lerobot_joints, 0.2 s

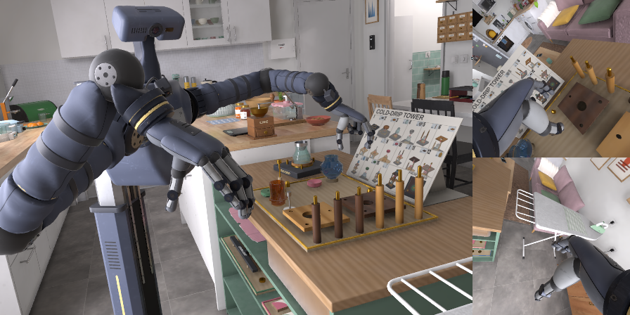R joints -19 70 61 116 81 -98 8, 374 -500 299, 0 0 -100, 100 0 0, 96, tips 15 -12 123, 21 106 124, 4 106 125, -13 107 122, -28 104 102. L joints 102 47 -100 103 63 -74 72, 606 217 215, 0 0 -100, -98 -19 0, 65, tips 15 -6 124, 24 -87 126, 6 -87 126, -10 -41 65, -22 -39 59. Torso joints 674. Base. Camera 564 -992 496, -27 93 -24, 96 25 -9
{"right_j1.pos": -19.2, "right_j2.pos": 69.7, "right_j3.pos": 60.9, "right_j4.pos": 116.4, "right_j5.pos": 81.3, "right_j6.pos": -97.6, "right_j7.pos": 8.5, "right_grip.pos": 100, "right_thumb_x.pos": 14.9, "right_thumb_y.pos": -12.0, "right_thumb_z.pos": 123.1, "right_index_x.pos": 21.1, "right_index_y.pos": 105.7, "right_index_z.pos": 124.2, "right_middle_x.pos": 3.9, "right_middle_y.pos": 106.3, "right_middle_z.pos": 125.3, "right_ring_x.pos": -12.5, "right_ring_y.pos": 106.7, "right_ring_z.pos": 121.6, "right_little_x.pos": -28.2, "right_little_y.pos": 104.4, "right_little_z.pos": 102.2, "left_j1.pos": 102.1, "left_j2.pos": 47.0, "left_j3.pos": -99.8, "left_j4.pos": 102.6, "left_j5.pos": 62.9, "left_j6.pos": -73.6, "left_j7.pos": 71.9, "left_grip.pos": 68, "left_thumb_x.pos": 14.9, "left_thumb_y.pos": -6.5, "left_thumb_z.pos": 124.4, "left_index_x.pos": 24.0, "left_index_y.pos": -87.0, "left_index_z.pos": 125.7, "left_middle_x.pos": 6.0, "left_middle_y.pos": -86.9, "left_middle_z.pos": 125.7, "left_ring_x.pos": -9.9, "left_ring_y.pos": -40.7, "left_ring_z.pos": 65.5, "left_little_x.pos": -21.5, "left_little_y.pos": -38.8, "left_little_z.pos": 59.5, "t1.pos": 674.4, "forward.pos": 0.0, "left.pos": 0.0, "turn_left.pos": 0.0}

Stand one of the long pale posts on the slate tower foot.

{"right_j1.pos": -19.2, "right_j2.pos": 69.7, "right_j3.pos": 60.9, "right_j4.pos": 116.4, "right_j5.pos": 81.4, "right_j6.pos": -97.6, "right_j7.pos": 8.4, "right_grip.pos": 100, "right_thumb_x.pos": 14.9, "right_thumb_y.pos": -12.0, "right_thumb_z.pos": 123.1, "right_index_x.pos": 21.1, "right_index_y.pos": 105.6, "right_index_z.pos": 124.2, "right_middle_x.pos": 3.9, "right_middle_y.pos": 106.3, "right_middle_z.pos": 125.3, "right_ring_x.pos": -12.6, "right_ring_y.pos": 106.7, "right_ring_z.pos": 121.6, "right_little_x.pos": -28.2, "right_little_y.pos": 104.3, "right_little_z.pos": 102.2, "left_j1.pos": 101.7, "left_j2.pos": 39.0, "left_j3.pos": -100.0, "left_j4.pos": 96.6, "left_j5.pos": 64.2, "left_j6.pos": -71.4, "left_j7.pos": 70.1, "left_grip.pos": 69, "left_thumb_x.pos": 14.9, "left_thumb_y.pos": -6.2, "left_thumb_z.pos": 124.5, "left_index_x.pos": 23.9, "left_index_y.pos": -87.5, "left_index_z.pos": 126.0, "left_middle_x.pos": 6.0, "left_middle_y.pos": -87.0, "left_middle_z.pos": 125.7, "left_ring_x.pos": -9.9, "left_ring_y.pos": -40.8, "left_ring_z.pos": 64.8, "left_little_x.pos": -20.9, "left_little_y.pos": -38.9, "left_little_z.pos": 58.9, "t1.pos": 674.4, "forward.pos": 0.0, "left.pos": 0.0, "turn_left.pos": 0.0}
